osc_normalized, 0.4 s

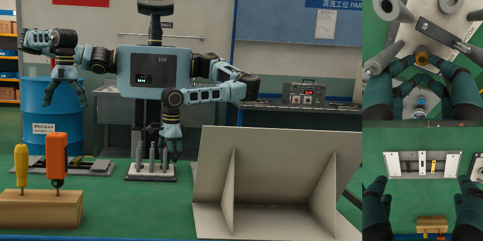R 392 -291 226, 0 0 -100, 0 100 0, 112, tips 19 -66 131, 19 66 131, -19 66 131, -19 -66 131. L 418 80 46, 0 0 -100, -90 -43 0, 19, tips 19 16 131, 19 -18 131, -19 -7 130, -19 5 130. Base. Camera 1563 62 415, -98 4 -19, 4 100 5

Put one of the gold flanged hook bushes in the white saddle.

[0.000, 0.000, 0.000, 0.000, 0.000, 0.000, -1.00, 0.000, 0.000, 0.000, 0.000, 0.000, 0.000, 0.000, 0.000, 0.000, 0.000, 0.000, 0.000, -0.001, -0.002, -0.050, 0.000, 0.000, 0.000, 0.93, 0.000, 0.000, 0.000, 0.000, 0.000, 0.000, 0.000, 0.000, 0.000, 0.000, 0.000, 0.000, 0.000, 0.000, 0.000]
